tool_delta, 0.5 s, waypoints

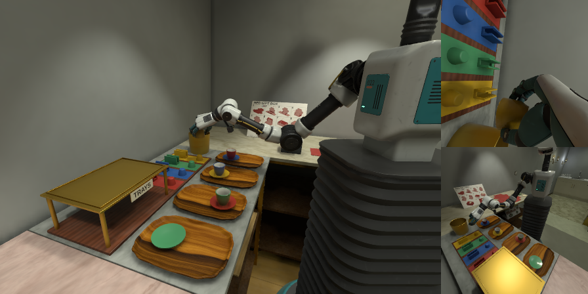R -106 282 1044, -31 69 65, -90 0 -43, 45, tips 15 16 124, 24 76 125, 6 76 126, -10 43 56, -22 41 51. Base. Camera 445, 1 32 95, 100 -2 0

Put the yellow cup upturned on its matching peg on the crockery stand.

R573502567500500500485t503529493i498484497m500488496r500500500l501500500 B500500500
